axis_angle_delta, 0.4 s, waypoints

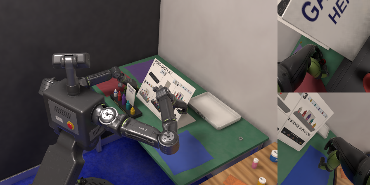R 401 -406 184, 0 -10 -100, 93 -38 4, 17, tips 17 25 106, 17 69 107, 6 43 74, -10 40 66, -21 40 59. L 616 79 -3, 10 8 -99, -69 73 -1, 19, tips 16 -23 106, 17 -71 108, 6 -43 74, -10 -40 66, -22 -39 59. Base. Camera -847 -1016 1347, 66 47 -59, 58 -81 1

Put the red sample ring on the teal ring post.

right gripper: 1.7; thumb: -0.1 0.0 0.0; index: 0.0 0.0 0.0; middle: 0.0 0.0 0.0; ring: 0.0 0.1 -0.1; little: 0.0 0.0 0.0
left position: 0.4 0.5 -0.2; gripper: 1.9; thumb: 0.0 0.0 0.0; index: 0.0 0.0 0.0; middle: 0.0 0.0 0.0; ring: 0.0 0.0 0.0; little: 0.0 0.0 0.0
base: 0.0 0.0 0.0
